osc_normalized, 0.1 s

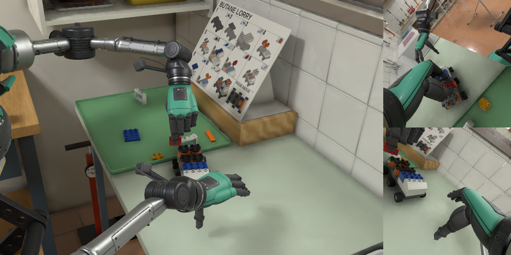R 567 -95 65, 26 28 -92, 77 52 38, 96, tips 15 -12 123, 21 106 124, 4 106 125, -13 107 122, -28 104 102. L 500 128 114, -1 0 -100, 5 100 0, 3, tips 15 -32 123, 17 -56 125, 6 -45 63, -10 -43 56, -22 -42 50. Base. Camera 391 -802 674, 14 86 -49, 99 -16 1

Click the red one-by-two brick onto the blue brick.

[0.000, 0.000, 0.000, 0.000, 0.000, 0.000, -1.00, 0.000, 0.000, 0.000, 0.000, 0.000, 0.000, 0.000, 0.000, 0.000, 0.000, 0.000, 0.000, 0.000, 0.000, 0.000, 0.062, -0.124, 0.011, 0.002, -0.003, 0.026, 1.00, 0.000, 0.000, 0.000, 0.000, 0.000, 0.000, 0.000, 0.000, 0.000, 0.000, 0.000, 0.000, 0.000, 0.000, 0.000, 0.000, 0.000, 0.000]
